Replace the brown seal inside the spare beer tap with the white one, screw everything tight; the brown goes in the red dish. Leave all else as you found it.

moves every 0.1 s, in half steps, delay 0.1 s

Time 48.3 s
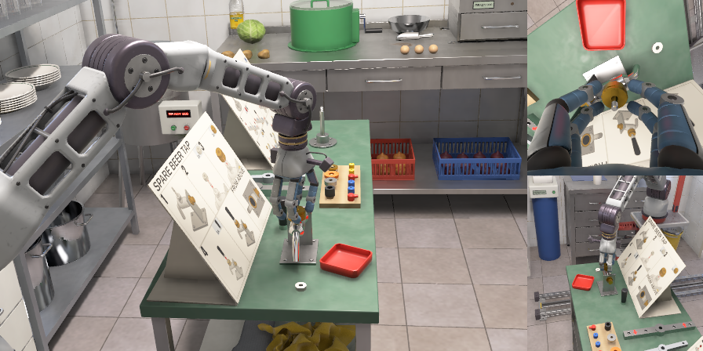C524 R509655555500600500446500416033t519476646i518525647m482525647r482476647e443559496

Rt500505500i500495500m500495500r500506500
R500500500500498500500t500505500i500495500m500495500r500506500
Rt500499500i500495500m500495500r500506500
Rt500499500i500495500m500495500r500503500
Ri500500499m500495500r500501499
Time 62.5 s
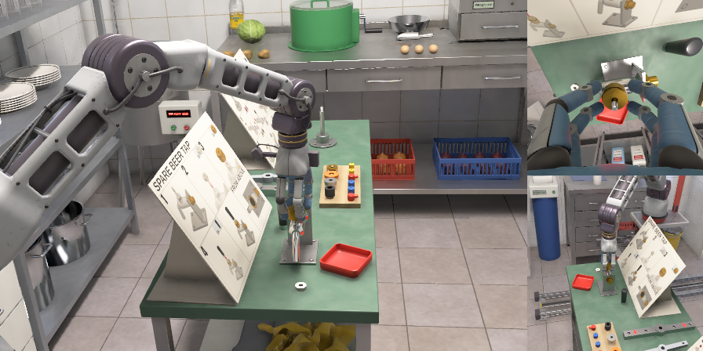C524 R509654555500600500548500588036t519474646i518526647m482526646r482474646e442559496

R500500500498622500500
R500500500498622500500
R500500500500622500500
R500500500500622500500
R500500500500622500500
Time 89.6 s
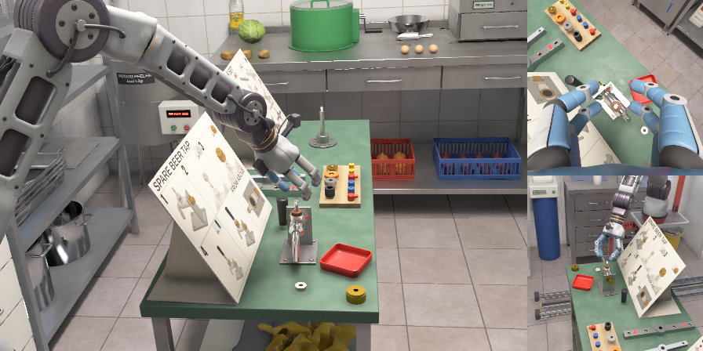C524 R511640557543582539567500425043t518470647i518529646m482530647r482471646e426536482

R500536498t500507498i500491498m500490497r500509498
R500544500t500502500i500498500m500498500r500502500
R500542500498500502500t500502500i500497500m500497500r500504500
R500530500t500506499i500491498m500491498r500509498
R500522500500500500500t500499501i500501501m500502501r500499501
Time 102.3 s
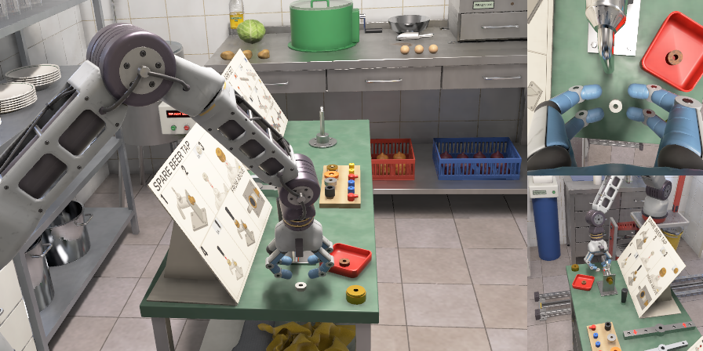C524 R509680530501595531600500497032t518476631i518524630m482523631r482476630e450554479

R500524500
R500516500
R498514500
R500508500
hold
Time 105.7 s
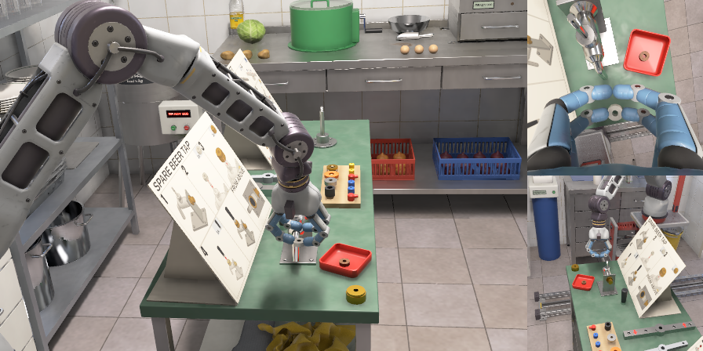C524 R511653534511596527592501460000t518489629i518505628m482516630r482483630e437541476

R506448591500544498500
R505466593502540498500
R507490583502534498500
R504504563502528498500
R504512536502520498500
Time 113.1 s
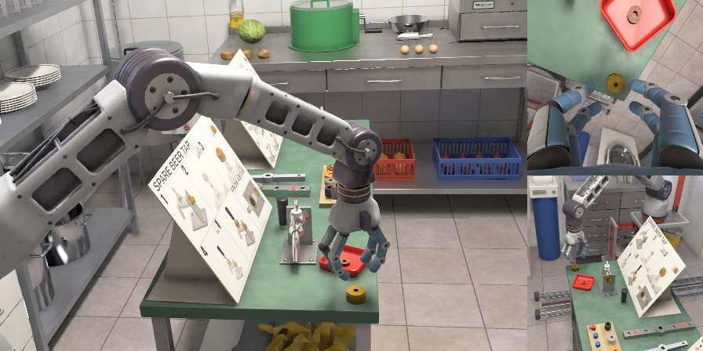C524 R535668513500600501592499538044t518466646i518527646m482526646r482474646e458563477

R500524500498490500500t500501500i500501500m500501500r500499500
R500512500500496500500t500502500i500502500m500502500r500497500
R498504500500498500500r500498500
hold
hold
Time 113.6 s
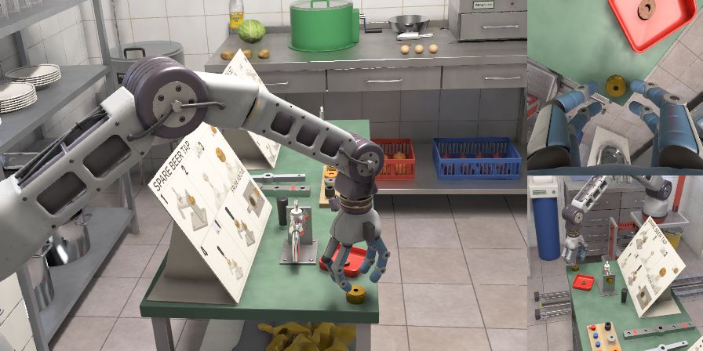C524 R535671513500600500590500543045t518469646i518530646m482530646r482470646e460565477

hold
R500506500
R500516502
R500528502
R502534502
R500532500
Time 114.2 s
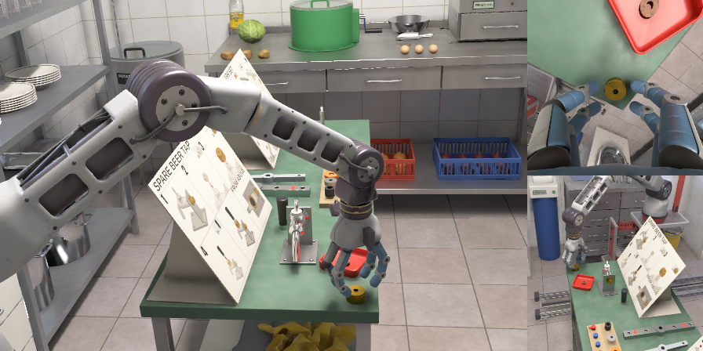C524 R535676514500600500590500543045t518469646i518530646m482530646r482470646e461568478

R500526500
R500518500
R500514500
hold
hold
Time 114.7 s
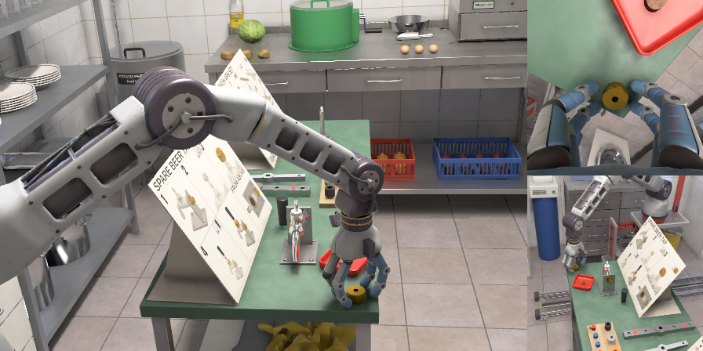C524 R535680514500600500590500543045t518469646i518530646m482530646r482470646e462570479

R500500500
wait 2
Rt500503500i500497500m500497500r500503500
Rt500504500i500495500m500496500r500505500
R500500500500498500500t500504500
Rt500504500i500495500m500496500r500505500
Rt500504500i500495500m500496500r500504500
Rt500504500i500495500r500504500
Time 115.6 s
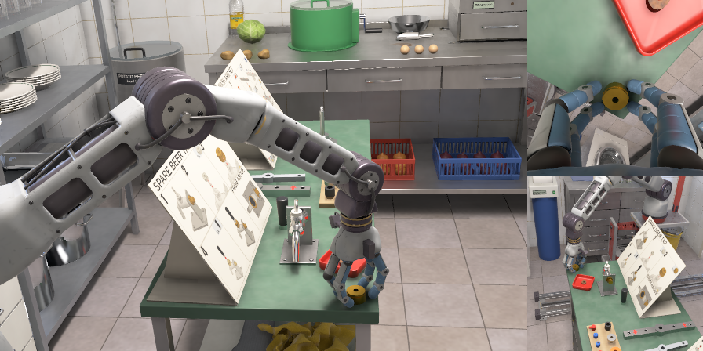C524 R535680514500600500590500544033t518475646i518524646m482525646r482476646e462570479

Rt500504500i500495500m500496500r500504500
R500500500500498500500t500504500i500495500m500496500r500504500
Rt500504500i500495500r500504500
Rt500504500i500495500m500496500r500504500
Rt500504500i500499500r500504500
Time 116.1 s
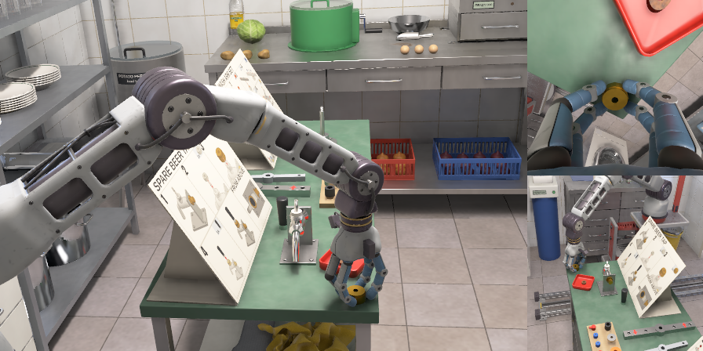C524 R535680514500600500590500545021t518481646i518518647m482519646r482481647e462570479

R500500500500498500500t500499500m500496501r500499500
Rt500501500i500497499m500499500r500502500
Rt500506498i500489496m500492497r500509497
Rt500512496i500483493m500486494r500517494
R500498500t500510496i500485494m500488495r500515494
R500490500i500486495
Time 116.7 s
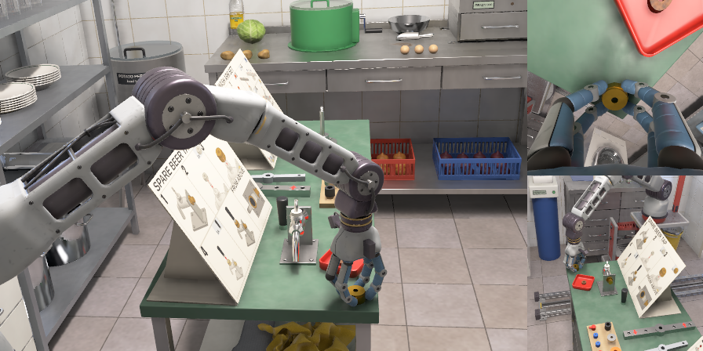C524 R535680514500600500589500545017t519483646i518516646m482517646r482483646e462570479

R500478500500496500500r500513495
R497462505500478500500
R494450512500454500500
R485442526502430500500t500509497i500484494m500487495r500515495
R476440540500412500500t500510496i500482493m500485494r500516493
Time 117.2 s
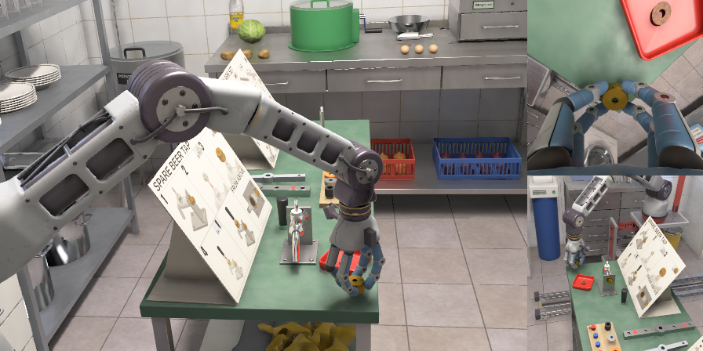C524 R534672515500600500577500564017t519483646i518516646m482517646r482483646e459565479

R467436553500400500500t500512495i500480492m500483493r500518492
R464436559500396502500i500481492
R462436560500394502500
R461436562500392500500
R461436562502392500500
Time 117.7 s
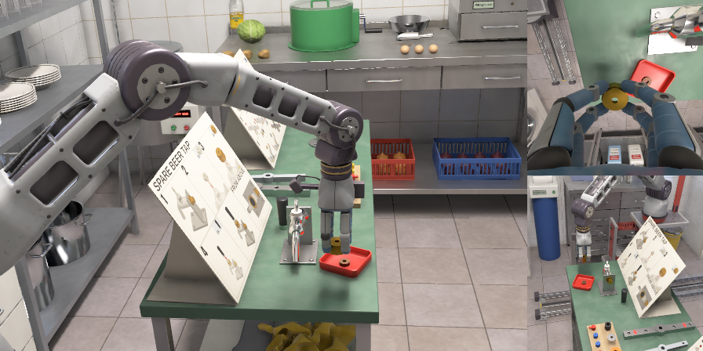C524 R525656529500600500499500600016t519484646i518516646m482516645r482483646e450558484

R463436562502394502500
R463438562500394502500
R461438562500392500500
R462442560500392500500
R465454555500394502500
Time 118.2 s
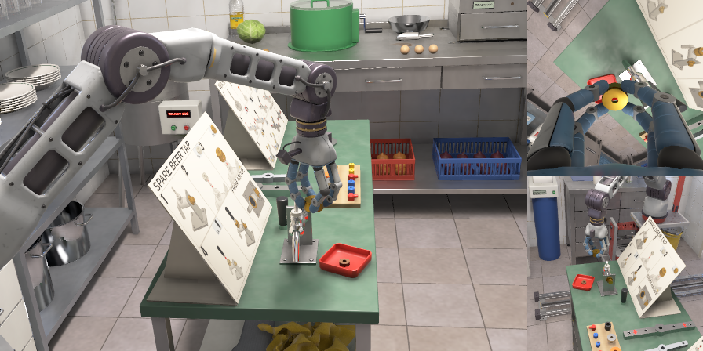C524 R515640545500600500418500557016t519484646i518516646m482516645r482483646e442554490

R472478547500394502500
R477502536502396502500
R485524524502410500500
R492532512502428500500
R497530505500450500500
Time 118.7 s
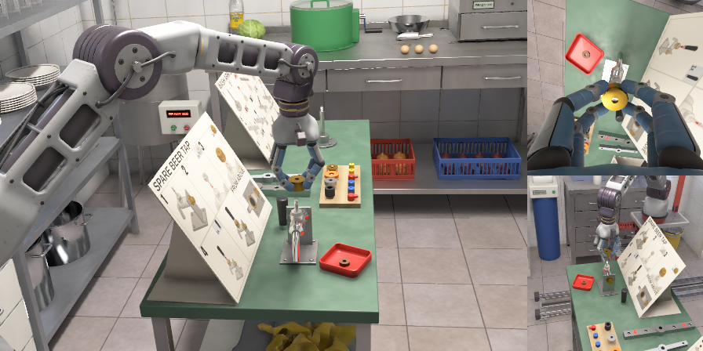C524 R509639555500600500404500474016t519484646i518516646m482516645r482483646e441555494

R498520500500470500500
R498510500
R500502500500496500500
hold
hold
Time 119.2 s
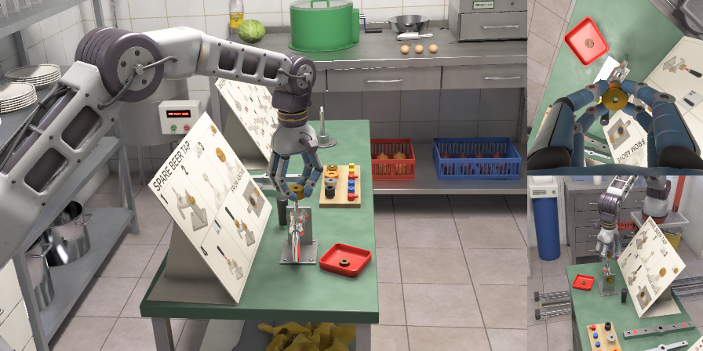C524 R509642555500600500411500455016t519484646i518516646m482516645r482483646e441556495

hold
R500508500
R498516500
R498522500
R498524500
R500526500t499511496i501481493m501483493r501518493
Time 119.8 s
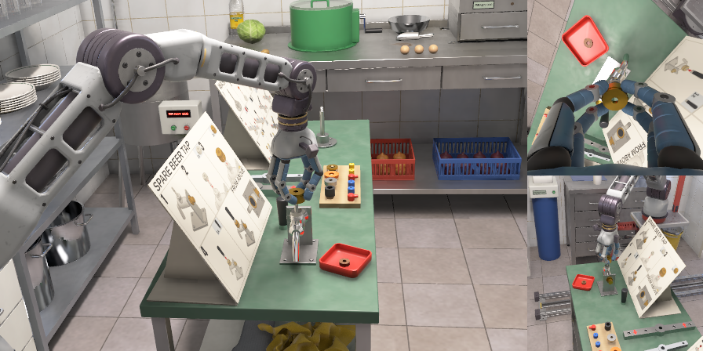C524 R509646555500600500410500455016t519484646i518516646m482516645r482483646e441557495

R500524500i501481493m501483493r501518493
R500520500i501481493m501483493r501518493
R500516500i501481492m501483493r501518493
R500510502i501481492m501483493r501518492
R500504502i501481492m501483493r501518492
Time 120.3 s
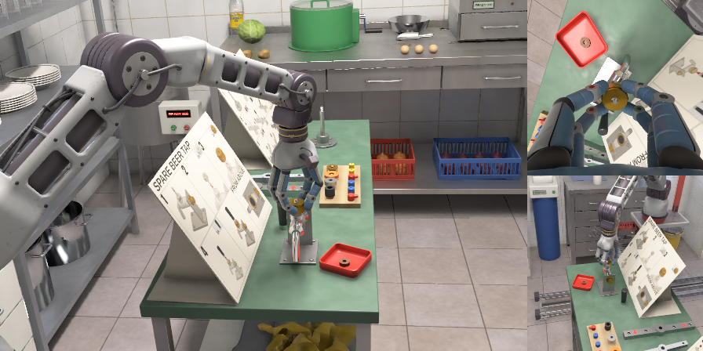C524 R509651555500600500410500455016t519484646i518516646m482516645r482483646e442559496

Ri501481492m501483493r501518492
R498500500i501481492m501483493r501518493
R498500498i501481492m501483493r501518493
R497500497i501481492m501483493r501518493
R501502496i501481492m501483493r501518493
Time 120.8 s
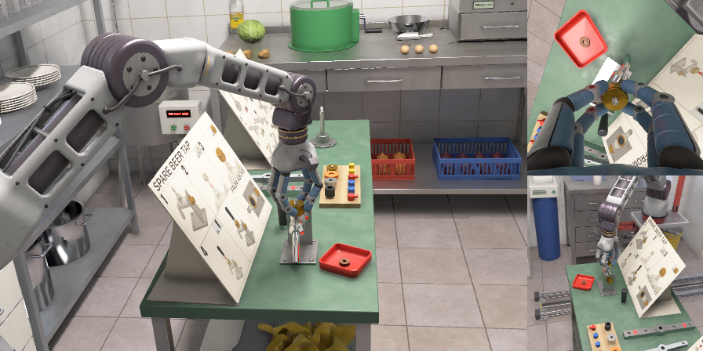C524 R509652555500600500410500455016t519484646i518516646m482516645r482483646e442559496

R503502497i502481492m501483493r501518493
R504500501i502481492m502483493r502518493
Ri502481492m502483493r502518493
R501500504i502481492m502483493r502518493
R499502504i502481492m502483493r502518493
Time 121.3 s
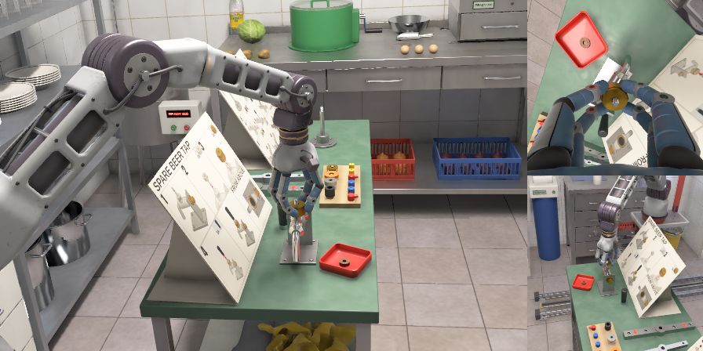C524 R509652555500600500410500455016t519484646i518516646m482516645r482483646e443559496

R498504502i502481492m502483493r502518493
R500506498i502481492m502483493r502518493
R500508498i502481492m502483493r502518493
R500510498i502481492m502483493r502518493
Ri502481492m502483493r502518493
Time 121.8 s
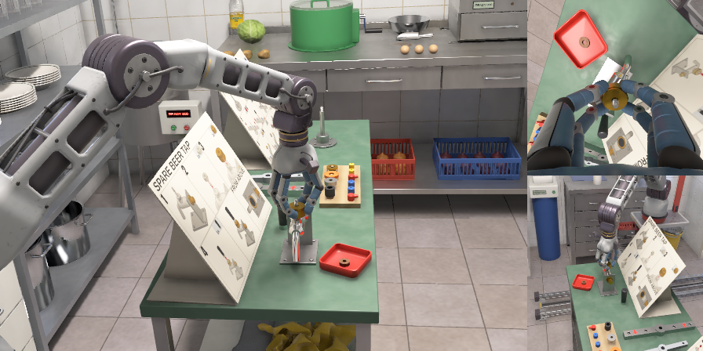C524 R509653555500600500410500455016t519484646i518516646m482516645r482483646e443559496

Ri502481492m502483493r502518493
Ri502481492m502483493r502518493
Ri502481492m502483493r502518493
R500502500500502500500i502481492m502483493r502518493
R500502500500512500500i502481492m502483493r502518493
R500502500500524500500i502481492m502483493r502518493
R500502500500546502500t499511495i502481492m502483493r502518493
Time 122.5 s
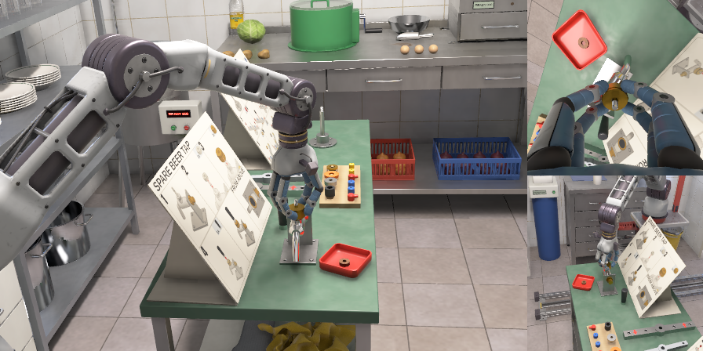C524 R509654555500600500408500460016t519484646i518516646m482516645r482483646e443559496

R502502500500570500500i502481492m502483493r502518493
R502502500500594500500i502481492m502483493r502518493
R500502500500612500500i502481492m502483493r502518493
R502502500500620500500i502481492m502483493r502518493
R502502500498622500500t499511496i502481492m502483493r502518493
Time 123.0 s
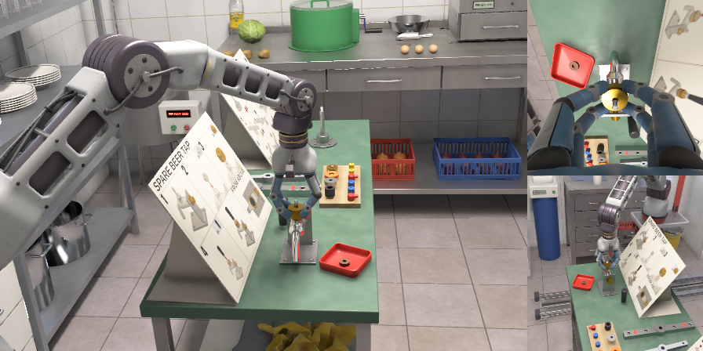C524 R509654555500600500406500534016t519484645i518516646m482517645r482483646e443559496

R502502500498622500500i502481492m502483493r502518493
R502502500500622500500i502481492m502483493r502518493
R502500500500622498500i502481492m502483493r502518493
R502500500500622500500i502481492m502483493r502518493
R502502500498622500500i502481492m502483493r502518493
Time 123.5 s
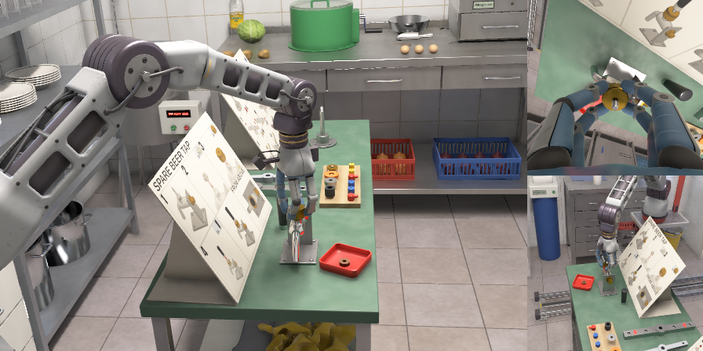C524 R509654555500600500485500599016t519484646i518516646m482517645r482483646e443559496

R502500500498622500500i502481492m502483493r502518493
R502500500498622498500i502481492m502483493r502518493
R502500498500622498500i502481492m502483493r502518493
R502500498500622500500i502482492m502483493r502518493
R502500498500622500500i502482492m502483493r502518493
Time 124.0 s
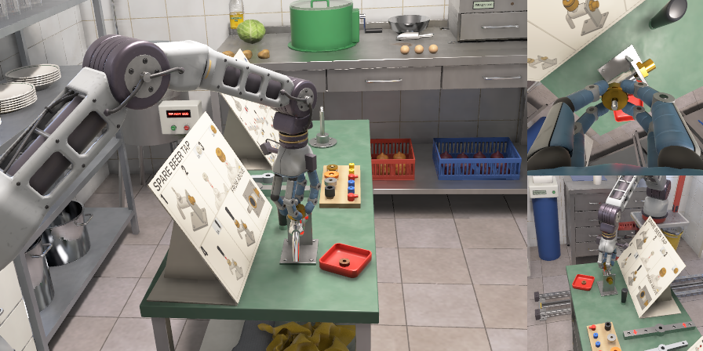C524 R509654555500600500580500560016t519484646i518516646m482516645r482483646e443559496

R500500498498622500500i502481492m502483493r502518493
R500500498498622498500i502482492m502483493r502518492
R500500498498622500500i502482492m502483493r502518492
R500500498498622500500i502482492m502483493r502518492
R500500500498622500500i502482493m502483493r502518493
